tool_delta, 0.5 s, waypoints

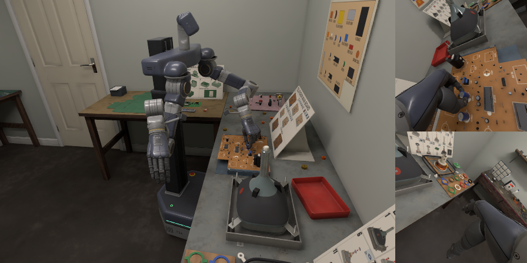R -149 524 716, 0 100 0, 14 0 -99, 96, tips 15 -12 123, 21 106 124, 4 106 125, -13 107 122, -28 104 102. L 230 640 1056, 0 100 -1, -33 1 94, 5, tips 16 -33 124, 16 -60 125, 6 -45 63, -10 -42 56, -22 -42 51. Base. Camera 1443, -3 46 89, 100 6 0

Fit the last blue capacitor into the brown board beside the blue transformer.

R500500500 L499501500500500500495t501488496i502511496m500500500r500500500l501501501 B500500500
